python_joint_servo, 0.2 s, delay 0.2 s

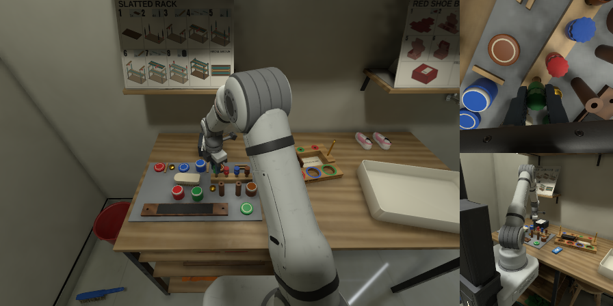R joints -22 38 99 0 43 76, 575 210 90, 0 0 -100, -80 -60 0, 22. Torso joints 498. Base. Head 0 44. Camera 6 150 733, 72 0 -69, 0 -100 0
arm.servo_j([-0.389, 0.666, 1.729, -0.004, 0.748, 1.325])
arm.gripper.move(0.022)
torso.move(0.498)
base.move(0.000, 0.000, 0.000)
head.move(0.000, 0.767)

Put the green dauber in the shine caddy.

arm.servo_j([-0.369, 0.553, 1.688, -0.003, 0.900, 1.286])
arm.gripper.move(0.012)
